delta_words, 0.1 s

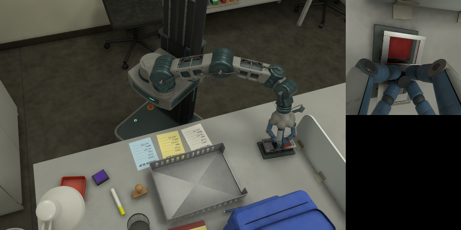R 525 1165 725, 13 93 -35, -43 -26 -86, 18, tips 0 -18 156, 18 0 156, 0 19 157, -19 0 157. Base. Camera 1240, 3 81 59, 100 -3 0

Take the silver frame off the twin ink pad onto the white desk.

R left 12 up 7 away 16 tipaway 1 tipright 2 close 15t500515492i475500484m499472482r528500482 B500500500
